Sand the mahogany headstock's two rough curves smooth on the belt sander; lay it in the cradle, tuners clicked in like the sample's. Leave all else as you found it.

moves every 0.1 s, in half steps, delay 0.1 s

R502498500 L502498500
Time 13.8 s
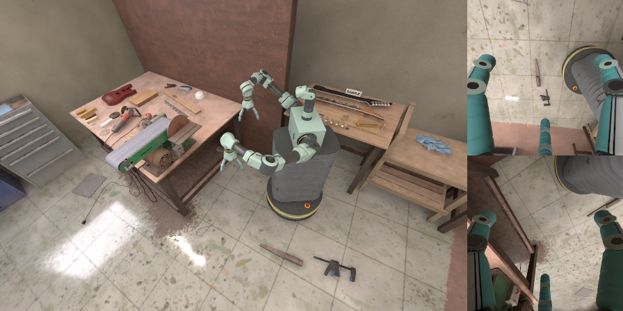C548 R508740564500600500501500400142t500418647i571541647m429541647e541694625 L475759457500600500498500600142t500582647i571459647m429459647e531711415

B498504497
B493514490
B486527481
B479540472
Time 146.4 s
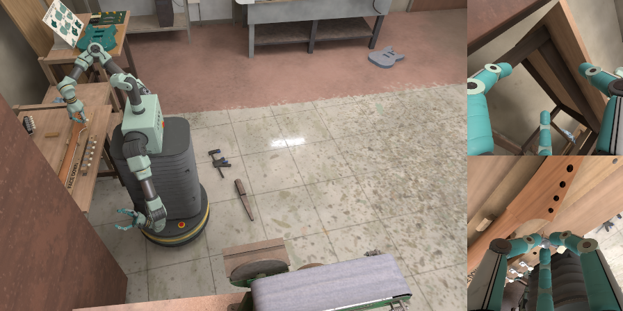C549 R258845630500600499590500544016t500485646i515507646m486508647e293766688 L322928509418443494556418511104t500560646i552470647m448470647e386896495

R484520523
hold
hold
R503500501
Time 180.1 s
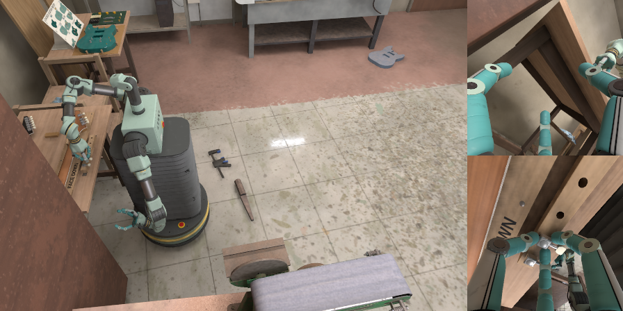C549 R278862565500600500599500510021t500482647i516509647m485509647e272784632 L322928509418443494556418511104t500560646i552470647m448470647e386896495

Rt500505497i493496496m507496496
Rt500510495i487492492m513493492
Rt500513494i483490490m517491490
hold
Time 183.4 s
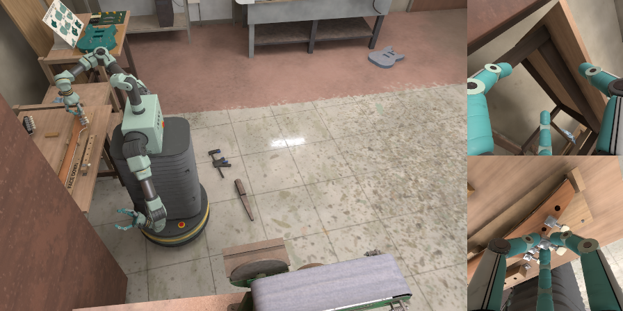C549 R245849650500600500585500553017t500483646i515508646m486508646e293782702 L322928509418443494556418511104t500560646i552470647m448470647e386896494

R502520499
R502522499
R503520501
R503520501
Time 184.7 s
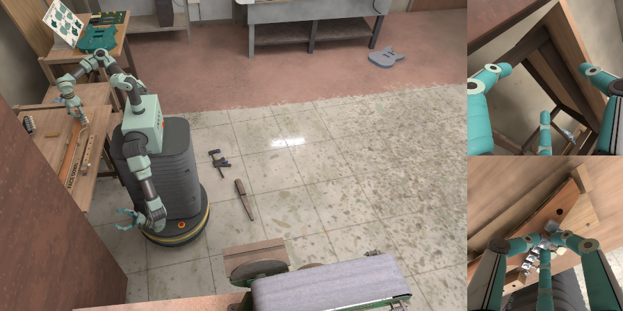C549 R245854650500600500586500552019t500483646i516509647m485509647e292785703 L322928509418443494556418511104t500560646i552470647m448470647e386896495

Rt500496500i503502500m497502500
Rt500495500i504502500m496503500
hold
Rm497502500
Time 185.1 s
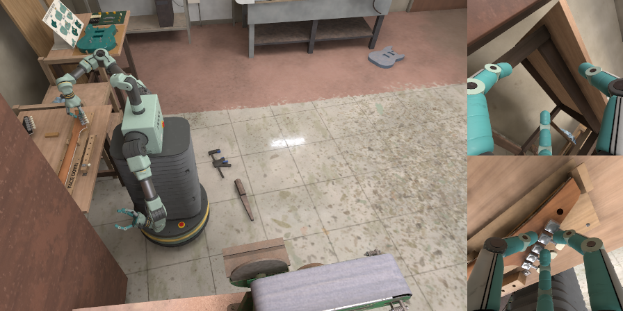C549 R245854650500600500586500552028t500478646i519511647m482510647e291785703 L322928509418443494556418511104t500560646i552470647m448470647e386896495

hold
R503494501
R503478498
R504460492500502500500e504474488
R514458467500504500500
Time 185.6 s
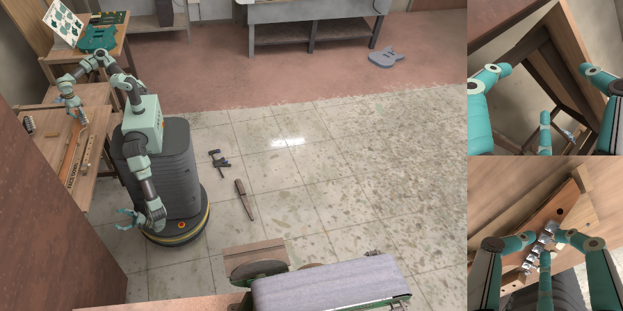C549 R245854650500600500586500552032t500476646i521512647m479512647e292785703 L322928509418443494556418511104t500560646i552470647m448470647e386896495

R523468437500508500500
R536486403500512500500
R543494380500516500500
R548500367500518500500
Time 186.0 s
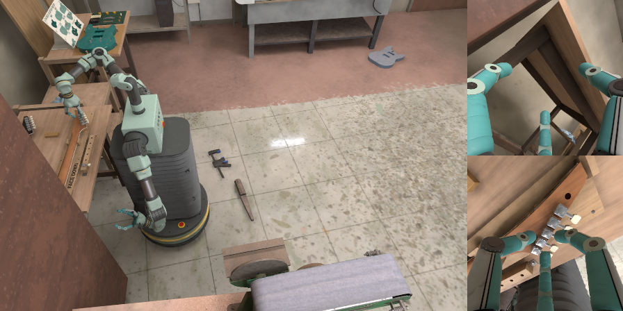C549 R248849643500600500587500549033t500476646i521512647m479512647e290780698 L322928509418443494556418511104t500560646i552470647m448470647e386896495

R550502363500518500500
R550502363500518500500
R550502363499518498500
R550502363499518498500
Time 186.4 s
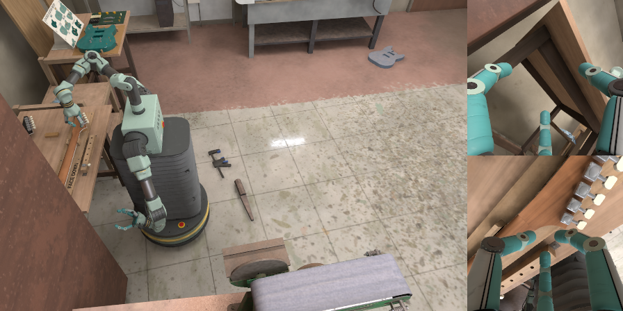C549 R255849621500600500592500540033t500476646i521512647m479512647e283778685 L322928509418443494556418511104t500560646i552470647m448470647e386896494

R550502363497518499500e463492383
R550504363498518501500
R550502363498520501500
R550504363500520500500
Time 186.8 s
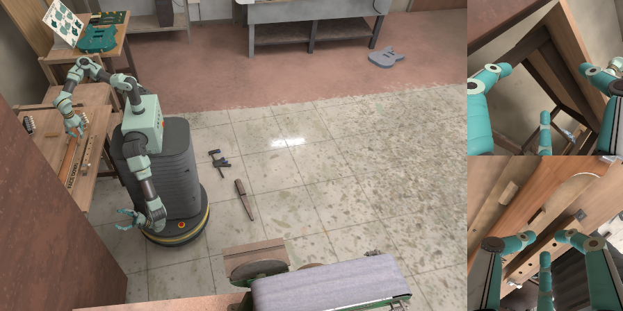C549 R263850599500600500595500531033t500476646i521512647m479512647e277777666 L322928509418443494556418511104t500560646i552470647m448470647e386896495

R550502363500518500500
R550502363500518500500
R550502366498518501500
R549504371498518501500
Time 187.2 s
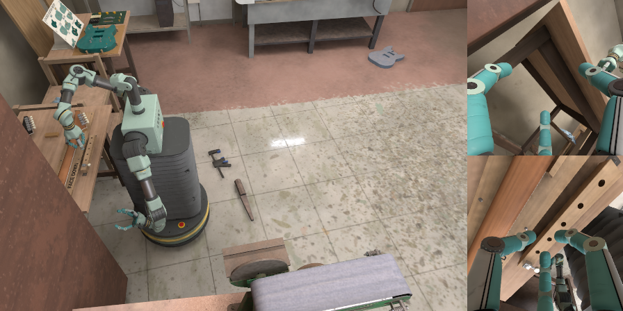C549 R271850577500600501598500520033t500476646i521512647m479512647e274777645 L322928509418443494556418511104t500560646i552470647m448470647e386896495

R545510383498516501500
R535528412497512499500
R523544444
R511556473
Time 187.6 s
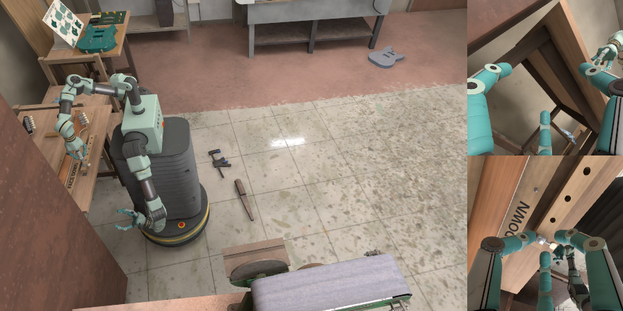C549 R278852557500600501599500511033t500476646i521512647m479512647e276779626 L322928509418443494556418511104t500560646i552470647m448470647e386896495

R504554492500502500500
R503538501
hold
hold
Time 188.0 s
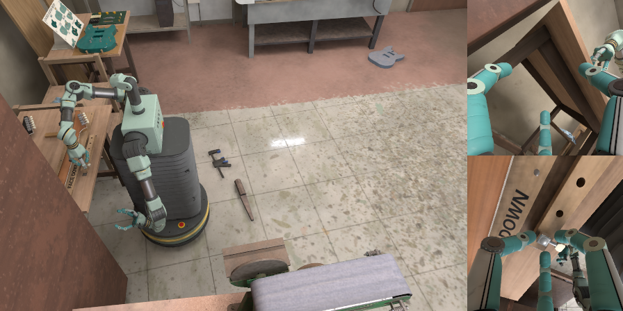C549 R279861553500600500600500510033t500476646i521512647m479512647e275785621 L322928509418443494556418511104t500560646i552470647m448470647e386896495

hold
hold
R501498502
hold
hold
R502498503
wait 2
Rt500503500i496498500m504498500
Rt500504500
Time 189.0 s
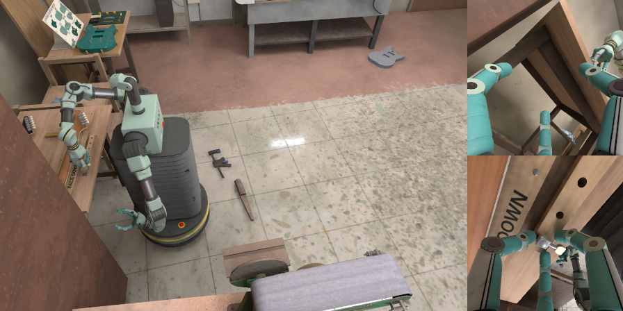C549 R279862553500600500600500510033t500476646i521512647m479512647e274785621 L322928509418443494556418511104t500560646i552470647m448470647e386896495

Rt500504500i496498500m504498500
Rt500504500i495497500m504497500
Rt500504500m504497500
Rt500502500i495497500m505497500
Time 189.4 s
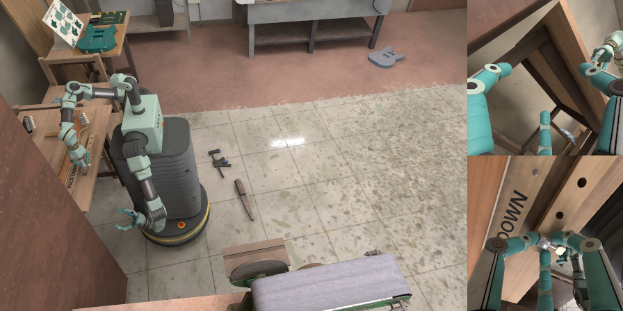C549 R279862554500600500600500510023t500481646i517510647m483510647e274785621 L322928509418443494556418511104t500560646i552470647m448470647e386896495

R501500502t500501500i498499499m501500499
Rt500505498i492496496m507496496
Rt500510495i487492492m513493492
Rt500513493i483490490m517491490
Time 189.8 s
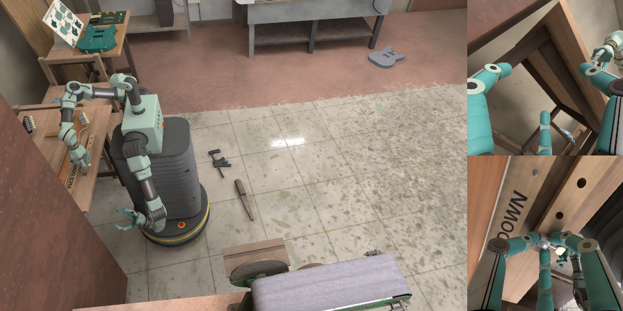C549 R279862554500600501600500509020t500482647i515509647m484509647e274785621 L322928509418443494556418511104t500560646i552470647m448470647e386896495

R501494502t500512494i484491491m516492491
R501476502
R502452503
R500430507
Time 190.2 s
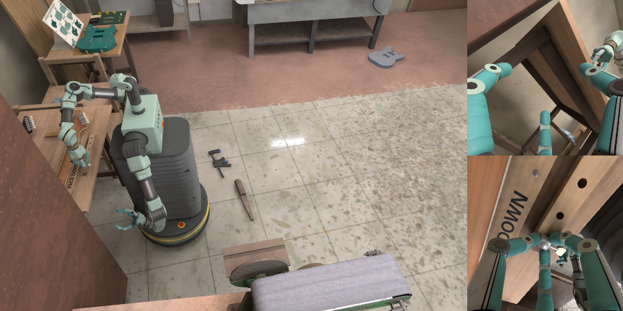C549 R279862554500600501600500510017t500484645i514508646m485508646e275785621 L322928509418443494556418511104t500560646i552470647m448470647e386896495

R496424519498498501500
R485438546500494500500
R475458577500490500500
R463478607500486500500
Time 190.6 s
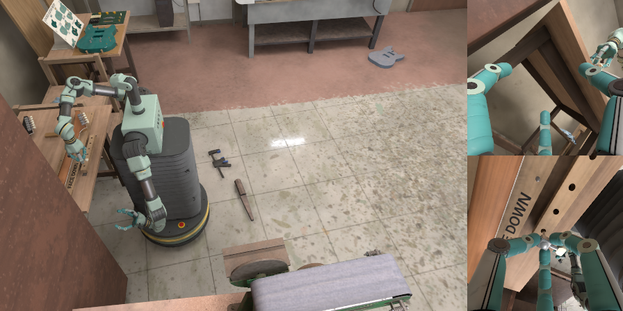C549 R278851556500600500599500510017t500484645i514508646m485508646e276778625 L322928509418443494556418511104t500560646i552470647m448470647e386896495

R456488625500486500500
R453490635500484500500
R454490637500484500500
R454492637500484500500
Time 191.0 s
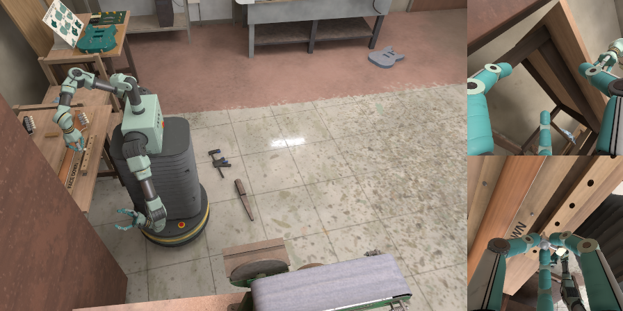C549 R271848574500600500598500518017t500484645i514508646m485508646e275776643 L322928509418443494556418511104t500560646i552470647m448470647e386896495

R454492637500484500500
R451494636502484499500
R452492638502484499500
R452492638502482499500
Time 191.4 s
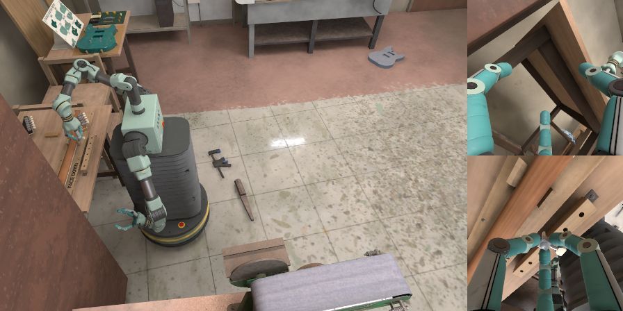C549 R263847595500600500596500527017t500484645i514508646m485508646e276776663 L322928509418443494556418511104t500560646i552470647m448470647e386896495

R452492638501482502500
R452492638501482502500
R451492636501484502500
R453492635500484500500
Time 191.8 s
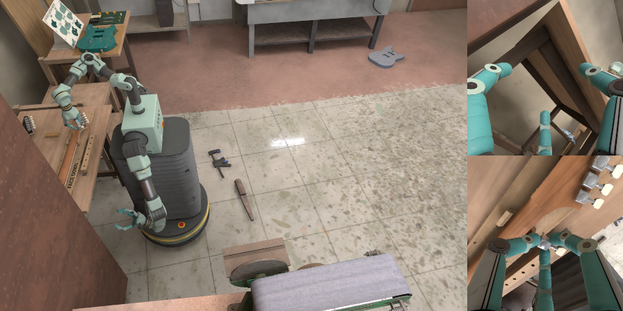C549 R255847617500600500593500536017t500484645i514508646m485508646e282777681 L322928509418443494556418511104t500560646i552470647m448470647e386896495

R453494635500484500500
R453494635500484500500
R453492635500484500500e539508558
R456492628501484502500
